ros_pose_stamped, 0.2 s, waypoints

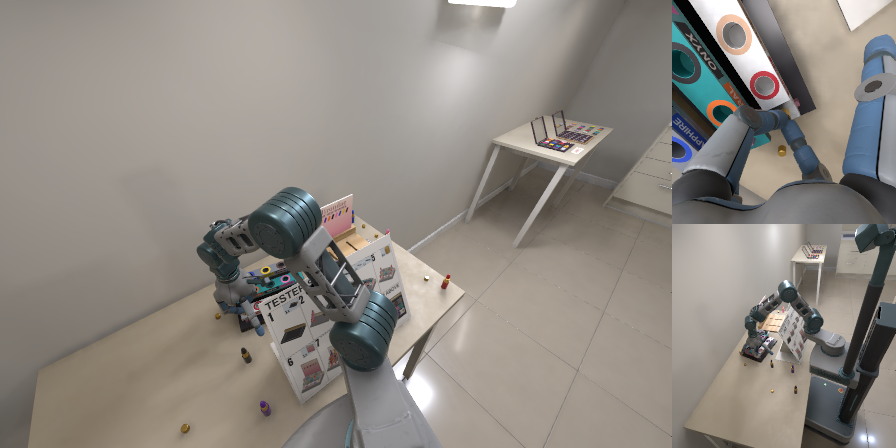R 534 203 68, 1 0 -100, -31 95 0, 0, tips 0 -7 157, 110 0 149, 0 9 157, -103 0 153. Base. Camera 14 125 759, 70 -33 -63, -43 -90 0
pose: {position: {x: 0.5345, y: 0.2034, z: 0.0685}, orientation: {x: -0.157, y: 0.988, z: 0.000, w: 0.006}}
gripper: {position: 0.0000}
thumb: {thumb_x: 0.0000, thumb_y: -0.0067, thumb_z: 0.1572}
index: {index_x: 0.1100, index_y: 0.0000, index_z: 0.1493}
middle: {middle_x: 0.0000, middle_y: 0.0086, middle_z: 0.1573}
ring: {ring_x: -0.1033, ring_y: 0.0000, ring_z: 0.1528}
base: {forward: 0.0000, left: 0.0000, turn_left: 0.000}

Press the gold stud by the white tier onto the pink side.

pose: {position: {x: 0.5332, y: 0.2033, z: 0.0584}, orientation: {x: -0.158, y: 0.987, z: -0.002, w: -0.001}}
thumb: {thumb_x: 0.0000, thumb_y: 0.0028, thumb_z: 0.1517}
index: {index_x: 0.1085, index_y: 0.0000, index_z: 0.1503}
middle: {middle_x: 0.0000, middle_y: -0.0069, middle_z: 0.1483}
ring: {ring_x: -0.1028, ring_y: 0.0000, ring_z: 0.1529}
base: {forward: 0.0000, left: 0.0000, turn_left: 0.001}
